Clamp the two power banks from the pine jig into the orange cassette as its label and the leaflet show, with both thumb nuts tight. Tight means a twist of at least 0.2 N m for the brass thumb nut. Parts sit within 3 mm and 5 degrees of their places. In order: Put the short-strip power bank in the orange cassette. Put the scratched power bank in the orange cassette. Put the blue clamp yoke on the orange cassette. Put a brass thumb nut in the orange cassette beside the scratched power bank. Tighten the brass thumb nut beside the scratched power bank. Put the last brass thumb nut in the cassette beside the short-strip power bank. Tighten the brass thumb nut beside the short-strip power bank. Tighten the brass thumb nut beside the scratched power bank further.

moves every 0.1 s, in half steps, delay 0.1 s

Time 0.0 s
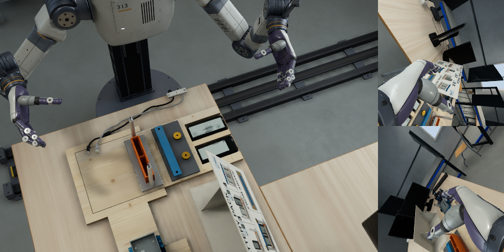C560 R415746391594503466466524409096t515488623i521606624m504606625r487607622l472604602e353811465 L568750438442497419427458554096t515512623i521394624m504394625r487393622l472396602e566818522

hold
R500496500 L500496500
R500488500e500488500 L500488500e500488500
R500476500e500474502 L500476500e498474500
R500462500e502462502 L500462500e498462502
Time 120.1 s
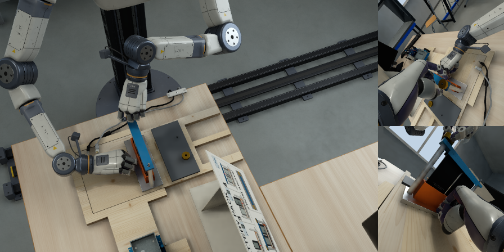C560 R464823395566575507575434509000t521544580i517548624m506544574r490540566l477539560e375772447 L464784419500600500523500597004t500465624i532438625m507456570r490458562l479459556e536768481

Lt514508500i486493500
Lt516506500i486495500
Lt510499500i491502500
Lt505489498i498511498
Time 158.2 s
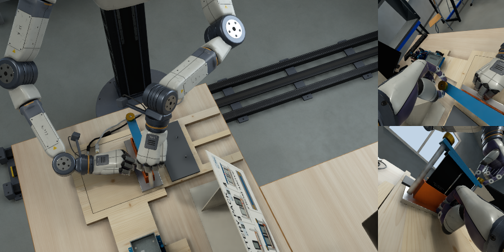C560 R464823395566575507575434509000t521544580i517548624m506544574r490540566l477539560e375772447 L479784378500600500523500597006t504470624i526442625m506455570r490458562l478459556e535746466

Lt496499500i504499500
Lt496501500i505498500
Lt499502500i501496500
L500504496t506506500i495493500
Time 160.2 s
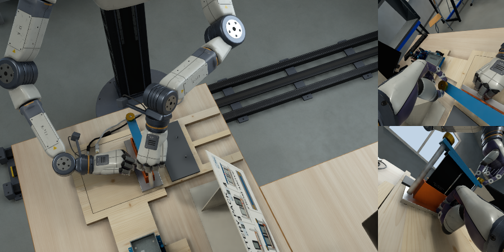C560 R464823395566575507575434509000t521544580i517548624m506544574r490540566l477539560e375772447 L479784378500600500523500597004t502468624i527442625m506455570r490458562l478459556e535746466

Lt496502500i504498500
Lt498503500i502495500
Lt503505500i498493500
Lt510508500i491492500
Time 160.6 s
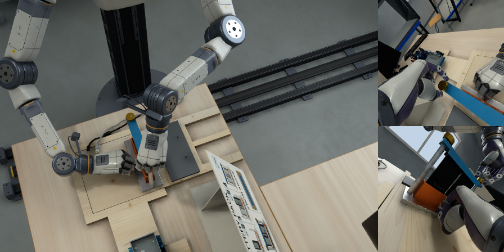C560 R464823395566575507575434509000t521544580i517548624m506544574r490540566l477539560e375772447 L479784378500600500523500597006t499469624i531441625m506455570r490458562l478459556e535746466

Lt514508500i486493500
Lt513504500i488497500
Lt508495499i494505498
Lt504485497i499515496
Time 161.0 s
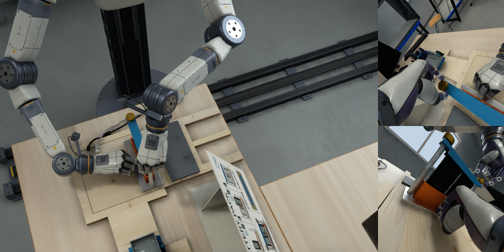C560 R464823395566575507575434509000t521544580i517548624m506544574r490540566l477539560e375772447 L479784378500600500523500597017t514477624i517433625m506455570r490458562l478459556e535746466

Lt502479495i502520494
Lt498480495i503520494
Lt497480495
hold
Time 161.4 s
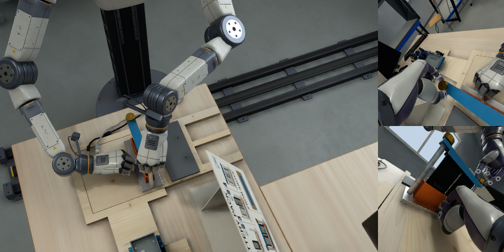C560 R464823395566575507575434509000t521544580i517548624m506544574r490540566l477539560e375772447 L479784378500600500523500597011t514473624i517438625m507456570r490458562l478459556e535746466

Lt499479495i503520493
Lt501478495
Lt501477495i502520493
Lt503476495
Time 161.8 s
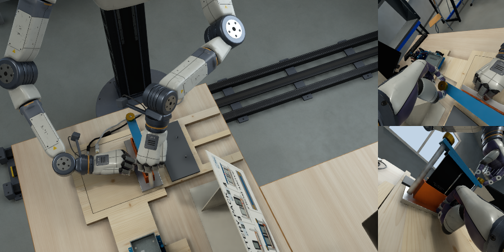C560 R464823395566575507575434509000t521544580i517548624m506544574r490540566l477539560e375772447 L479784378500600500523500597010t508472624i521439625m506455570r490458562l478459556e535746466

Li499520493
Lt506477495
Lt497497500i505503500
Lt495499500i506500500
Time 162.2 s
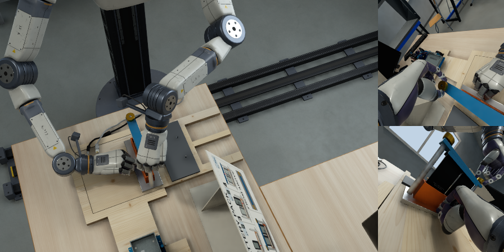C560 R464823395566575507575434509000t521544580i517548624m506544574r490540566l477539560e375772447 L479784378500600500523500597005t503469624i526442625m506455570r490458562l478459556e535746466

Lt496501500i506498500
Lt500503499i500496499
Lt507507500i494493500
Lt513508500i488493500
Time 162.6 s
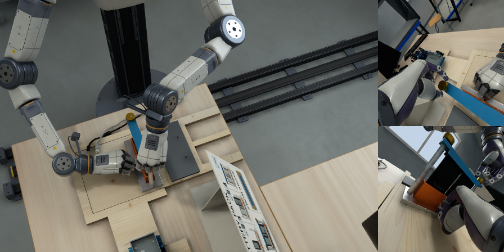C560 R464823395566575507575434509000t521544580i517548624m506544574r490540566l477539560e375772447 L479784378500600500523500597008t500470624i530439625m506455570r490458562l478459556e535746466

L500504496t514506500i487494500
Lt510499499i491501499
Lt505489498i497511497
Lt502480496i501519495
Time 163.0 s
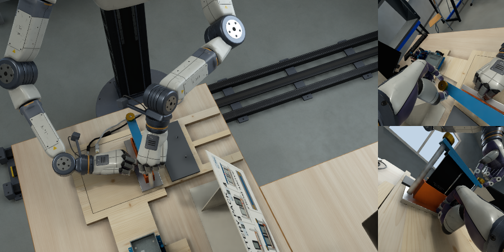C560 R464823395566575507575434509000t521544580i517548624m506544574r490540566l477539560e375772447 L479785378500600500523500597016t515475624i516434625m506456570r490458562l478459556e535747466

Lt498479495i503521494
hold
Lt498480494i503520493
Lt499479494i503520492
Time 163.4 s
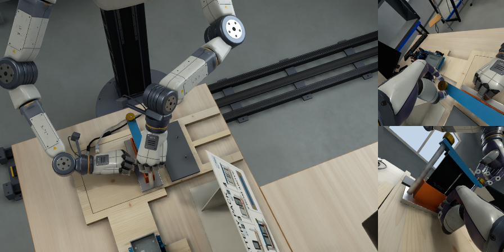C560 R464823395566575507575434509000t521544580i517548624m506544574r490540566l477539560e375772447 L479784378500600500523500597012t512473624i517438625m507456570r490458562l478459556e535747466

Lt500478494
Lt500477494i503520492
Lt502476495i502520493
Lt503476495i501520493
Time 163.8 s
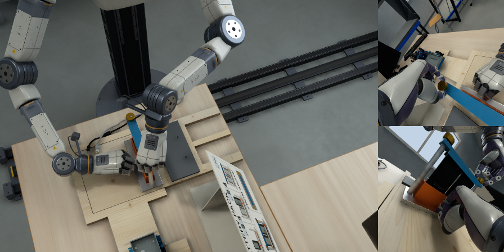C560 R464823395566575507575434509000t521544580i517548624m506544574r490540566l477539560e375772447 L479785378500600500523500597010t508472624i521439625m506455570r490458562l478459556e535747466

Lt505476496i499520493
Lt496496500i503503500
Lt496499500i503499500
Lt496502500i503497500
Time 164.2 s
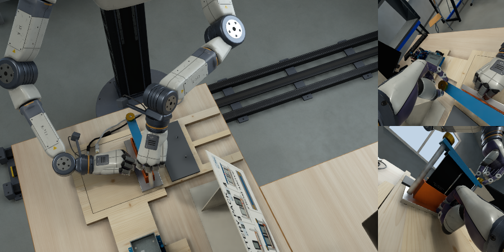C560 R464823395566575507575434509000t521544580i517548624m506544574r490540566l477539560e375772447 L479784378500600500523500597004t501468624i529443625m506455570r490458562l478459556e535747466

Lt498502500i501496500
Lt504506500i496494500
Lt511508500i489493500
Lt515507500i486494500
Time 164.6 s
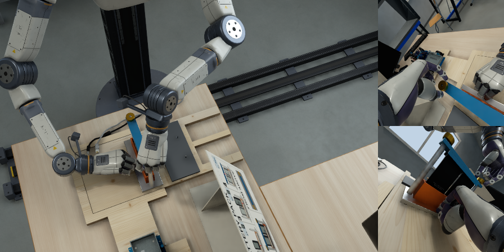C560 R464823395566575507575434509000t521544580i517548624m506544574r490540566l477539560e375772447 L479785378500600500523500597010t501472625i528438625m506455570r490458562l478459556e535747466

Lt512502500i489498500
Lt507493498i495507498
Lt503483496i500517496
Lt502479494i502520494
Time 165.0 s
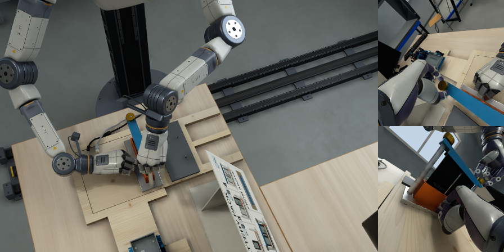C560 R464823395566575507575434509000t521544580i517548624m506544574r490540566l477539560e375772447 L479785378500600500523500597014t515474624i516436625m507456570r490458562l478459556e535747466

Lt498480495i503520494
Lt498480495
Lt498479495i504520493
Lt499478494
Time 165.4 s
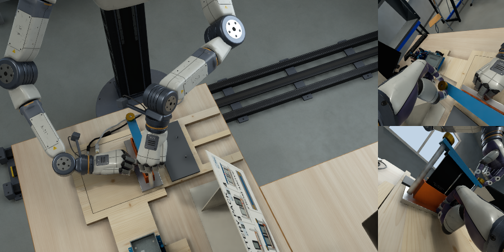C560 R464823395566575507575434509000t521544580i517548624m506544574r490540566l477539560e375772447 L479785378500600500523500597012t512473624i516438625m507456570r490458562l478459556e535747466

Lt500477494i504520492
Lt501476494i503520492
Lt502476495i502521493
hold
